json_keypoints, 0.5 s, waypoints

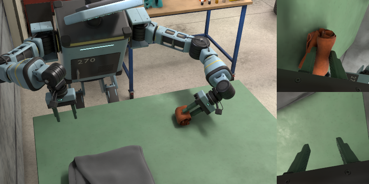R 574 -216 174, 2 11 -99, -15 -98 -11, 58. L 559 333 44, -14 -81 -57, -11 -56 82, 29. Base. Camera 1702 -267 1091, -77 24 -59, 30 95 0
{"right": {"points": [571.2, -228.8, 293.3, 579.4, -177.6, 178.2, 567.8, -254.6, 169.8]}, "left": {"points": [575.2, 429.5, 112.7, 556.0, 318.9, 63.7, 561.3, 346.3, 24.0]}, "base": [0.0, 0.0, 0.000]}

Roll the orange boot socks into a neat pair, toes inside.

{"right": {"points": [570.6, -228.8, 293.4, 579.2, -177.5, 178.4, 567.6, -254.5, 169.8]}, "left": {"points": [575.4, 435.5, 119.8, 556.2, 324.1, 70.8, 562.6, 356.5, 26.1]}, "base": [0.6, 0.3, -0.001]}
